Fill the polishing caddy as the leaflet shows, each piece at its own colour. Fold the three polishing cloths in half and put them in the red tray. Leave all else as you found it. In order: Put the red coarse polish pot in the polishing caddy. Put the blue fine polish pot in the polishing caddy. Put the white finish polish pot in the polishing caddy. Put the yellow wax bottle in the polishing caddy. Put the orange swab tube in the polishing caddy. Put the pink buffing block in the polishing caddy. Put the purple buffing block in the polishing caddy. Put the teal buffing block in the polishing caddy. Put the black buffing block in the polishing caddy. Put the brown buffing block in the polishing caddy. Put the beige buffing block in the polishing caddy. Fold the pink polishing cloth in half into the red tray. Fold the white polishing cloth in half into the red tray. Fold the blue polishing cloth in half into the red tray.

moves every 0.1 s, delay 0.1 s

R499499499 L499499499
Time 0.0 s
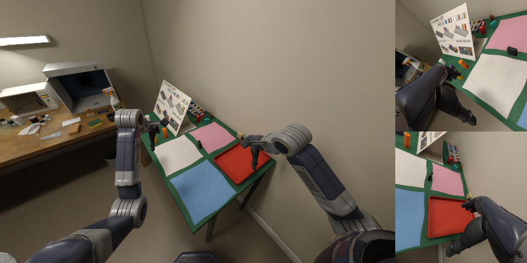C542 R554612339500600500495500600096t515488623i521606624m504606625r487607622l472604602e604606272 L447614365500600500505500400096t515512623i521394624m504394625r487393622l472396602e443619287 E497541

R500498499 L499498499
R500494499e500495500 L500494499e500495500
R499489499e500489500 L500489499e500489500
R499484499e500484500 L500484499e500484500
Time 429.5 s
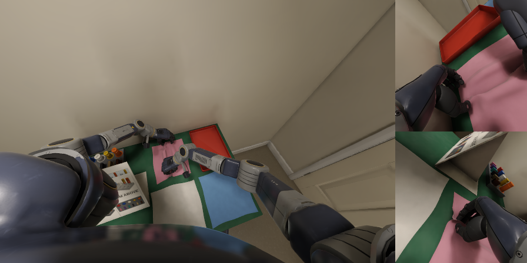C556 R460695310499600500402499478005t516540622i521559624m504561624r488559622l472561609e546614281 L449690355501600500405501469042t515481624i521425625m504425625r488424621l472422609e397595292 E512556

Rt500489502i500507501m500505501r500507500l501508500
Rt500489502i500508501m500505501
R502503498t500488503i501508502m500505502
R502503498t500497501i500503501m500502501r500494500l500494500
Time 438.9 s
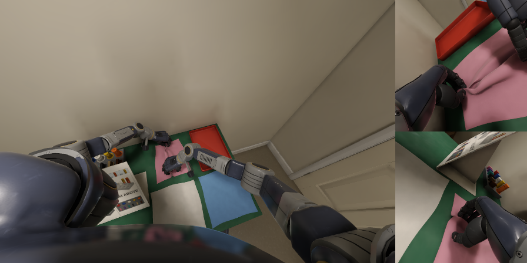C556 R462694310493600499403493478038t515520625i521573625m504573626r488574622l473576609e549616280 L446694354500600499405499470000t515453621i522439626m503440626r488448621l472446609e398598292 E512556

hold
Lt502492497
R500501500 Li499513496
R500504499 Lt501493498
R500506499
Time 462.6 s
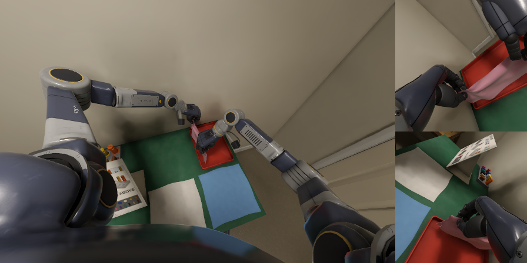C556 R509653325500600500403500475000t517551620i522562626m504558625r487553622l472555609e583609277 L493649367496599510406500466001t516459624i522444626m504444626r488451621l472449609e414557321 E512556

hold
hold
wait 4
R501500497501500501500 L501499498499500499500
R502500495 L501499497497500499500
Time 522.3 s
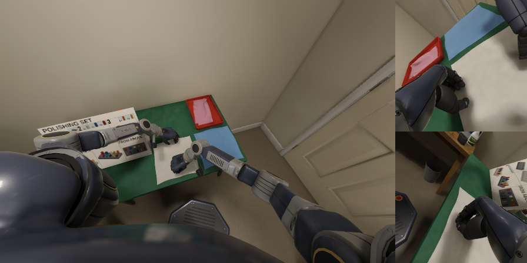C556 R474685308497600499403496475000t515542623i521554625m504554624r487555622l472556609e560620273 L458684353500600500407500464026t514474624i521432625m504433625r488432621l472430609e395589295 E512556

hold
Rt500495501i500503501
Rt500494501i500505500m500501500r500501500l500502500 Lt501501500m500499500r500499500
R501499499t500494501 L501499499
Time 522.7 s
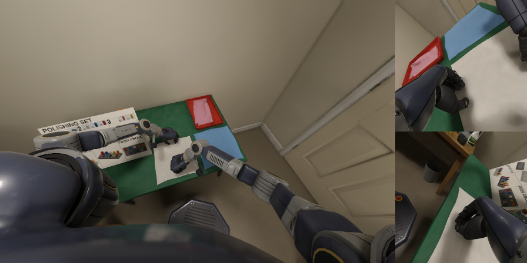C556 R473685308497600499403496475000t515540624i521555625m504556625r487556622l472558609e560620273 L458684353500600500407500464026t514474624i521432625m504433625r488432621l472430609e395589295 E512556

R501498499t500493501i501506500m500502500r500502500l500502500 L501498499i500499500l500499500
R500497499501500499500t500494501i500503500 L501497499
R500496499m500503500r500503500l500502500 L501497499501500499500t500501500m500499500r500499500
Ri500501500m500503500r500503500l500503500 L501497499
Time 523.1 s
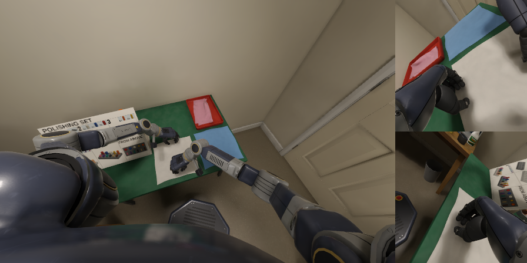C556 R473684308498600499403497475011t515533625i521560625m504558625r487558622l472560609e560620273 L458684353500600500407500464028t515474624i521432625m504432625r488431621l472429609e395589295 E512556

R500498498m500503500r500503500 L501498499500500499500i500499500l500499500
R499498498t500495499i500506500m500507500r500507500l500508500 L500498499
R498498498t500500499i500501500m500502500r500502500l500502500 Lt500503500i500497500m500498500r500498500l500497500
R497499498t500492500i500508500m500509500r500509500l500509500 Lt500508500i500493500m500493500r500493500l500493500
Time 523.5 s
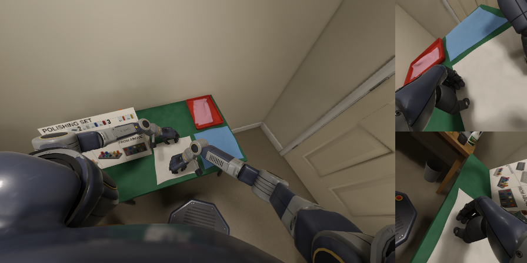C556 R473683308498600499403498475018t515530624i521563625m504563625r487564622l472566609e560620274 L458683353502600500407502464030t515475624i521431625m504431625r488430621l472428609e395589294 E512556

R497499498t500498500i500503500m500503500r500503500l500502500 L501500499r500493500
R498499498t500490500i500510500m500510500r500510500l500510500
R498499498t500490500i500509500m500509500r500509500l500509500 L501501499
R498500498
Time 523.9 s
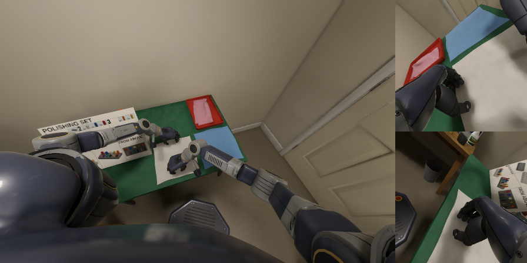C556 R472683307498600500403498475032t515524624i521570625m504571625r487571622l472573609e559620274 L458683353502600500407502464044t515483624i521424625m504424625r488423621l472421609e395589294 E512556

R499501498 L501500499
R500501499 L500500499
R500502499 L500501499
R501502499 L501501499
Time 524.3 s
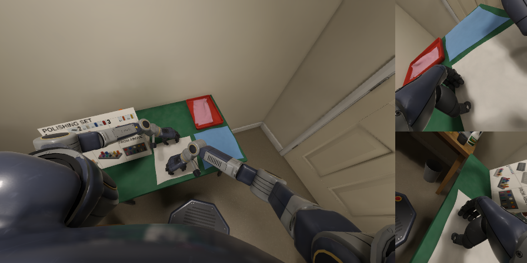C556 R471684307498600500403498475044t515517624i521576625m504577625r487577622l472579609e559620274 L458684353502600500407502464044t515483624i521424625m504424625r488423621l472421609e395590294 E512556

R501503498 L501501499
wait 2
R501501499
hold
Rt501500500
hold
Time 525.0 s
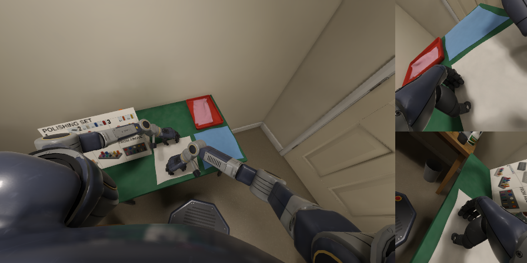C556 R471685307498600500403498475044t515517624i521576625m504577625r487577622l472579609e558620274 L458685353502600500407502464044t515483624i521424625m503424625r488423621l472421609e396590294 E512556

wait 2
R501502498500500500500
hold
R501503498
Rt501500501
R501502499
Rt501502500i500498500m500499500r500498500l500499500
Rt500505499i500497500r500494500l500494500
R503503499t500501500i500499500r500497500l500498500
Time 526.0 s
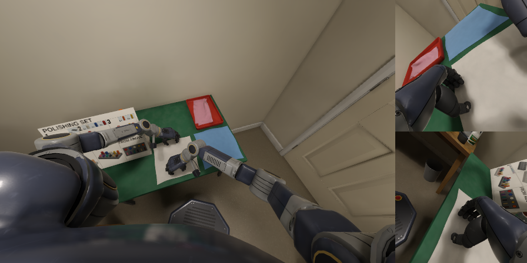C556 R471684307498600500403498475044t515517625i521575625m504576625r487576622l472578609e558619275 L458685353502600500407502464044t515483624i521424625m503424625r488423621l472421609e396590294 E512556

R504502499t500503500i500499500r500495500l500495500
Rt501518496i500491498m500495499
R504502499t502532490i499483496m500491498l500496500
R504502499t499499500i500501500m500500501r500498500l500499500
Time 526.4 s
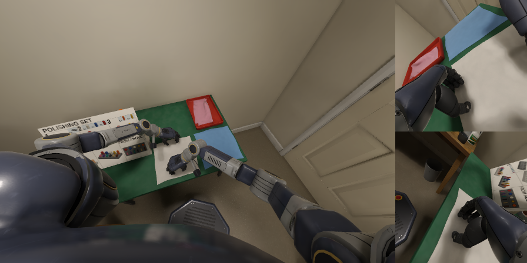C556 R472685308498600500403498475021t516533621i521566624m504571624r487570622l472572609e559620274 L458685353502600500407502464045t515483624i521424625m504424625r488423621l472421609e396590294 E512556

R503500499i500501502m500497501r500497500l500497500
R504499499i500502502m500498501r500495500l500495500
R504501499i500498501m500496501
R504502500t500494501i500496500m500495500r500495500l501495500
